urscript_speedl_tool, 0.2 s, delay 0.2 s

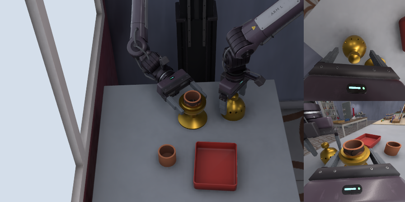R 50 1249 1118, 61 17 -77, -79 0 -62, 89. L 188 1272 1139, 0 100 0, -65 0 -76, 99. Camera 2175, -5 74 67, 100 7 0

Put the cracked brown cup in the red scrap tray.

speedl(in_tool([0.000, 0.000, 0.000, 0.00, 0.00, 0.00]), a=5) # right
rq_move(72) # right
speedl(in_tool([-0.007, 0.011, -0.142, -0.08, 0.01, 0.35]), a=5) # left
rq_move(25) # left
